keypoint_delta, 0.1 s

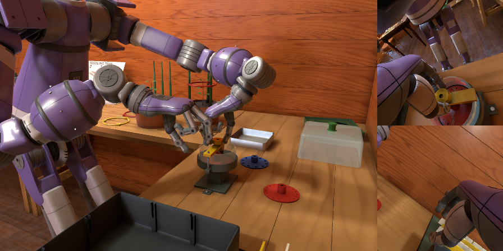R 13 223 584, 45 88 -14, 84 -47 -27, 39, tips 15 20 124, 24 74 125, 6 74 126, -10 40 66. L 84 292 796, 0 100 0, 99 0 -11, 26, tips 15 -27 125, 24 -68 126, 6 -68 126, -10 -41 65. Base. Camera 434, 0 30 95, 100 1 0

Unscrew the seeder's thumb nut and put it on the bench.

R501500500495502501503498499t500500500i500500500m500500500r500500500 L500501500483500507517500493t501483494i499510497m500510496r500500497 B500500500
